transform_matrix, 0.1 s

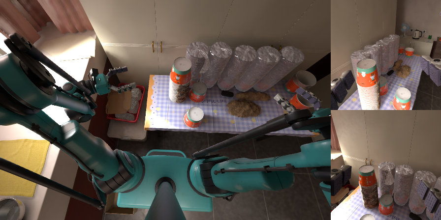R 334 -449 748, 89 42 -20, 38 -90 -20, 116. L 439 179 667, 46 -88 -14, -85 -48 22, 116. Camera 32 2 1229, 40 2 -92, 4 -100 0
right matrix: 0.264 0.383 0.885 0.334 -0.105 -0.901 0.421 -0.449 0.959 -0.204 -0.198 0.748; gripper: 0.116
left matrix: 0.263 -0.848 0.460 0.439 -0.021 -0.481 -0.876 0.179 0.964 0.221 -0.145 0.667; gripper: 0.116

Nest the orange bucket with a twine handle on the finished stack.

right matrix: 0.264 0.383 0.885 0.335 -0.105 -0.901 0.421 -0.448 0.959 -0.204 -0.198 0.746
left matrix: 0.263 -0.848 0.460 0.440 -0.021 -0.481 -0.876 0.179 0.964 0.221 -0.145 0.666
